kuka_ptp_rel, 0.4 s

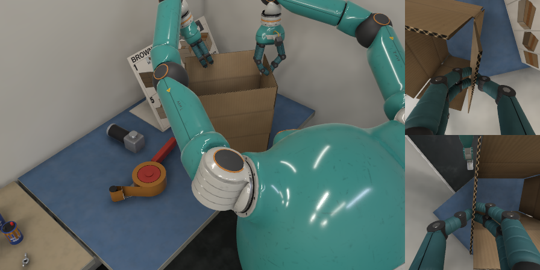R joints 108 41 -72 72 112 -106 -29, 477 -77 1116, -18 -1 -98, 5 100 -2, 0, tips 0 -6 142, 12 11 145, -12 7 146. L joints 97 30 -38 34 90 -110 -153, 585 97 1112, -17 -42 -89, 98 -8 -15, 0, tips 0 7 145, 12 -7 146, -12 -7 146. Torso joints 482. Base. Camera -433 412 1786, 70 -20 -69, -28 -96 0

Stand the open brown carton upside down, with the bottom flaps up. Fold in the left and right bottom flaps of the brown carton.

R: PTP_REL {A1 -0.36, A2 -0.05, A3 -0.08, A4 0.08, A5 -0.16, A6 0.11, A7 -0.11}
L: PTP_REL {A1 0.09, A2 -0.50, A3 -0.24, A4 -0.96, A5 -0.27, A6 0.10, A7 -0.53}
L: GRIP(0.5)
